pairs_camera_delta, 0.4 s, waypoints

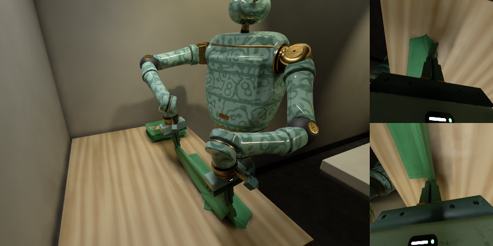R -36 100 925, 18 87 46, -89 34 -31, 3. L 131 236 603, 17 86 48, -89 34 -30, 4. Base. Camera 560, 0 -92 -40

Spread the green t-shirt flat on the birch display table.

R: position x=-2 y=+5 z=+2 rotation rx=+0.2 ry=+0.2 rz=-0.4 grip=-3 | L: position x=-4 y=+11 z=+5 rotation rx=-0.3 ry=+0.2 rz=-0.3 grip=-4 | base forward=+0 left=+0 turn_left=+0.0
